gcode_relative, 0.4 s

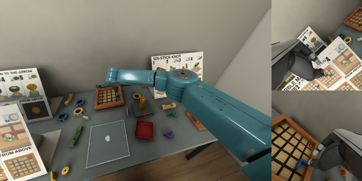R 675 -9 84, 7 -2 -100, 99 -8 8, 7, tips 15 31 125, 15 61 126, 6 44 71. L 381 423 328, 0 0 -100, -100 0 0, 6, tips 15 -31 124, 16 -62 125, 6 -44 74. Base. Head -14 41. Camera 178 -21 501, 73 -18 -66, -24 -97 0

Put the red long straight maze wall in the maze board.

T1 G91 G1 X-29.4 Y-56.0 Z45.2 A0.3 B0.4 C-6.7 S7.1
T1 M100 (middle) 0.0 0.1 1.6
T2 G91 G1 X0.0 Y0.0 Z0.0 A0.0 B0.0 C0.0 S6.7
